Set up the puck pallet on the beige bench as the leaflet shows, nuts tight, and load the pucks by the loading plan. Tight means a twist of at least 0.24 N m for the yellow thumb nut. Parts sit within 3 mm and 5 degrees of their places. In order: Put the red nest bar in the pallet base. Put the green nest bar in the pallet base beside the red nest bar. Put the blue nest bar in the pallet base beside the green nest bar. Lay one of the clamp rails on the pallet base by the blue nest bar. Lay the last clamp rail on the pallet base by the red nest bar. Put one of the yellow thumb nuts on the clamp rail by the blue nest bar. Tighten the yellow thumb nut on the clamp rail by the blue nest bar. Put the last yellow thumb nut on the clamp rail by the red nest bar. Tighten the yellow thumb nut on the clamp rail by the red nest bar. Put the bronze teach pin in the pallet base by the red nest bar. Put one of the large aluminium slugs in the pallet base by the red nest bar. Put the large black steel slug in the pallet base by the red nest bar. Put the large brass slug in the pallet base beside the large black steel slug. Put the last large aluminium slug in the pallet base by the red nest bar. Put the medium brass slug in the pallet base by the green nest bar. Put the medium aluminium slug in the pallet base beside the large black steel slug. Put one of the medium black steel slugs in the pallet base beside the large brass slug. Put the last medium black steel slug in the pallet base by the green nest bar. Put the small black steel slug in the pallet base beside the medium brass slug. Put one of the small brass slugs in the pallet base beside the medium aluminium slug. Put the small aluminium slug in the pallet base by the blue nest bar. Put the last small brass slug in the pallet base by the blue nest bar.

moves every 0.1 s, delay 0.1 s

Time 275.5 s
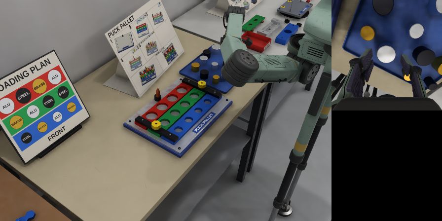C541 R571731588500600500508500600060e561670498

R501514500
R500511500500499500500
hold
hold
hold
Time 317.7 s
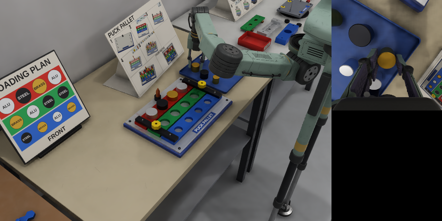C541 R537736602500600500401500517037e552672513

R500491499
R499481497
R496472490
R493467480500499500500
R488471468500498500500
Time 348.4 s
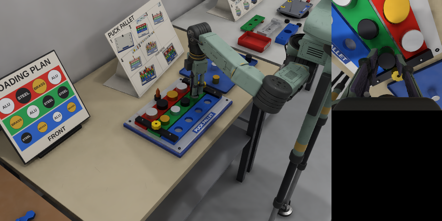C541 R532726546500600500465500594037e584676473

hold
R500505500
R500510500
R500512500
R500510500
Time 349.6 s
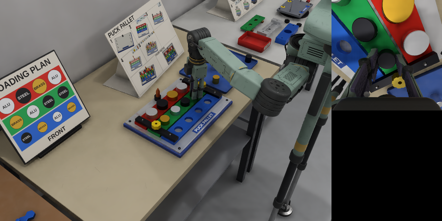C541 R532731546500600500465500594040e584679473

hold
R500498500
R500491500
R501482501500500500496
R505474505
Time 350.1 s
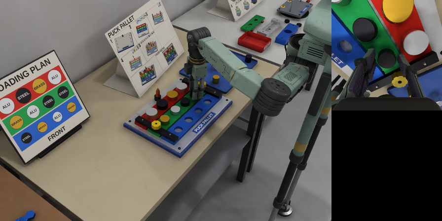C541 R532728546500600500465500594047e584677473

R510471511
R520480523500499500500
R530492533
R535499537500499500500
R535501537e489484516
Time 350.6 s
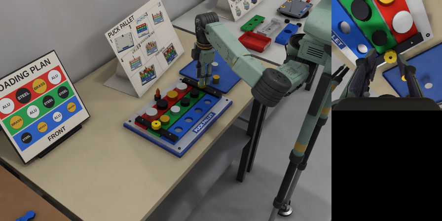C541 R542719558500600500464500593044e581670478

R536501538500499499500
R536500538500498499500e479494521
R535500538e473503524
R535500538501499500500e474499527
R535500538501499500500e470503533
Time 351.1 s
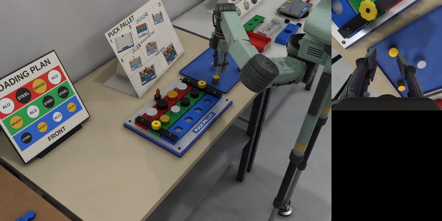C541 R561719578500600499462501593044e570665490

R535501538501499499500e470502538
R535501539501499499500e469504545
R536500539e472500549
R536500539500499500500e472504554
R535501538500498499500e479500556
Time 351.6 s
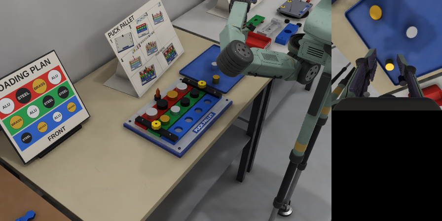C541 R580719598499600499460500592044e554665516

R535501538501498499500e482504558
R534502536e488501557
R531507534501499500500e492501553
R526512528e493511548
R516515517e494515530
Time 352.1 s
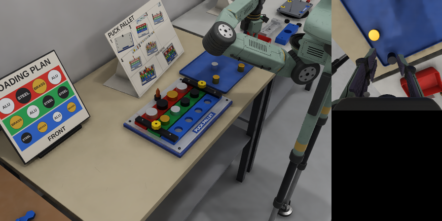C541 R598721618499600499458500591044e548667545

R507516508
R502510502
hold
hold
hold
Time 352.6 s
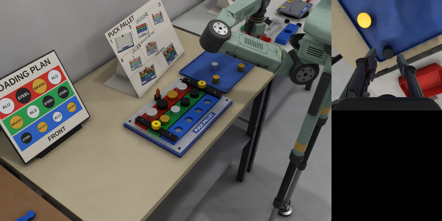C541 R601726621500600500458500591044e547670549

R500507502
R500514503
R500518502
R500517501
R500515500
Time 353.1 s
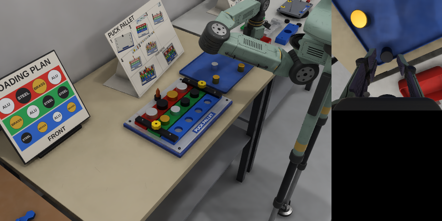C541 R601733622500600500458500591044e546672550

R500511500
R500506500
hold
hold
R500499500500500500475
hold
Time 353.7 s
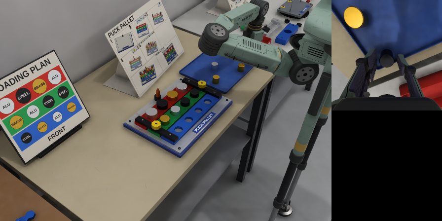C541 R601736622500600500458500591044e546674551

hold
hold
hold
hold
hold
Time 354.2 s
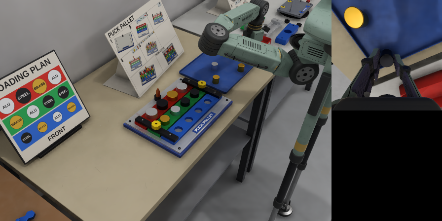C541 R601736622500600500458500591029e546673551

hold
R500499500
R499490499
R497479497
R491471487500499500500
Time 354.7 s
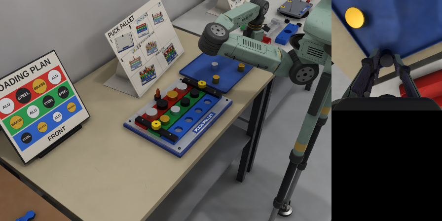C541 R601733622500600500458500591029e546672549

R484469476
R476476466
R471485459499499500500
R468492455
R468497453499499500500e516511435
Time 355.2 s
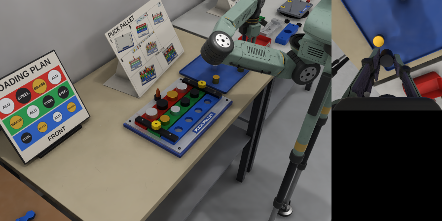C541 R590721605500600501456500590029e549675523

R468500453e523508434
R468500454e531502437
R468500455499499500500e537497440
R468499454e542494445
R468499453500499500500e543499452
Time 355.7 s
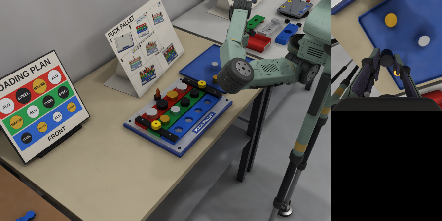C541 R572721580501600500455500589029e566676489

R468500454500499501500e544498458
R468500455e541499466
R468500454499499500500e541494471
R468500454499499500500e535498477
R468499455499499501500e528503482
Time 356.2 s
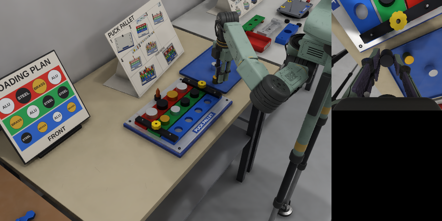C541 R555721555501600500453500589029e588676471

R468499454e528497486
R468500455499499500500e524495489
R467500453e516502492
R468500454500499501500e511508493
R468500454500499501500e511498496
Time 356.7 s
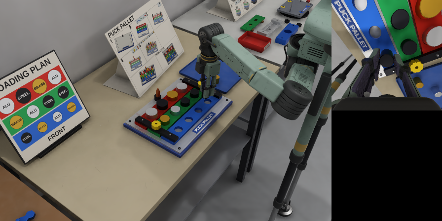C541 R538721530501600500452500588029e599677465

R468499455499499501500e508489500
R468499455499499501500e503493501
R467500454499498501500
R470503458
R474506464
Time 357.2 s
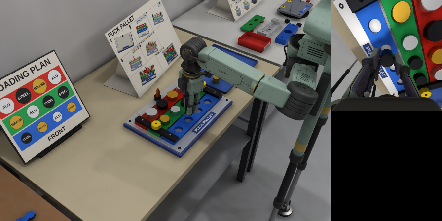C541 R521721505501600500450500587029e600676465

R481511475
R490514488
R496510496
R499503500
hold
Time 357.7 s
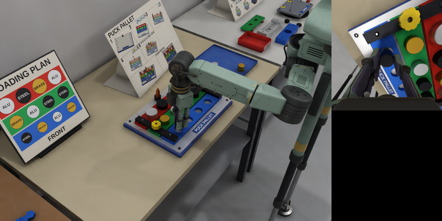C541 R515726496500600500450500587029e598679465

hold
hold
hold
R500505501
R500510501
R500512500
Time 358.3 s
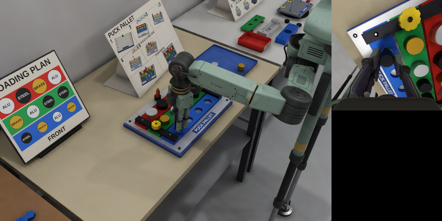C541 R514728496500600500450500587029e598680465

R500511500
R500507500
hold
R500501500
hold
R500501500500500500511
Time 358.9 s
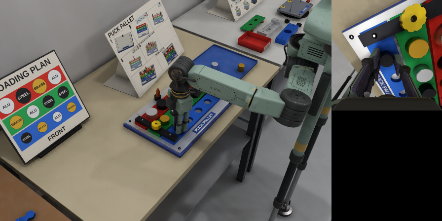C541 R514731496500600500450500587029e598682464

hold
hold
hold
R500498500
R500490500
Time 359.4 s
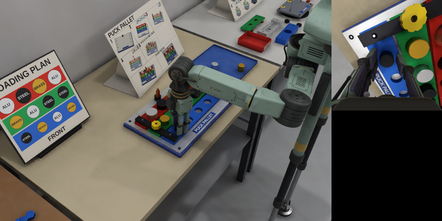C541 R514731496500600500450500587040e598682464

R501481501500500500504
R504474507
R508472516
R515480530
R521493540
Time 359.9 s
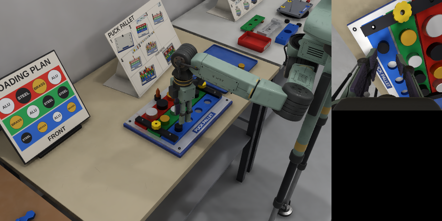C541 R518720503500600500450500587040e599676466

R525499546
R525500547
R524500547e495491505
R524500547501500499500e492490507
R525500547e490491508
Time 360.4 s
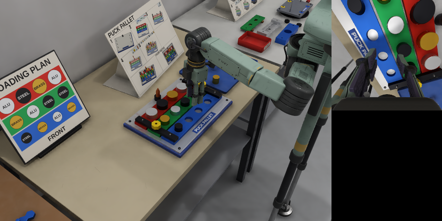C541 R533719530500600499450501587044e597671468

R525501547e488491509
R525500547
R524500547
R524500547
R524500546e471502518
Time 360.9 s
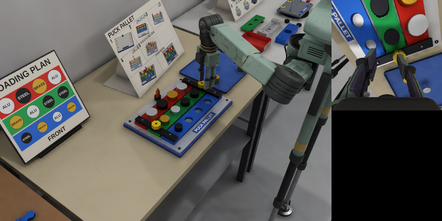C541 R544719553500600499450501587044e588665475

R525501548e468504520
R524503546e470498524
R522506542e468505525
R519511536e470510523
R511516522e481509515
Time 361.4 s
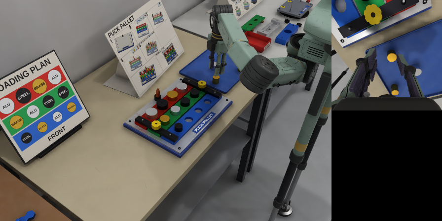C541 R557722576500600499450501587044e571667488

R505516510
R502510503
hold
R500501500
hold
R499501500
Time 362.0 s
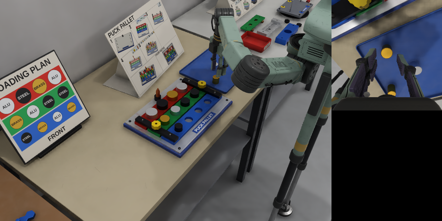C541 R558727579500600500450500587044e569669489

R500507500
R500513500
R500517501
R500518501
R501515500
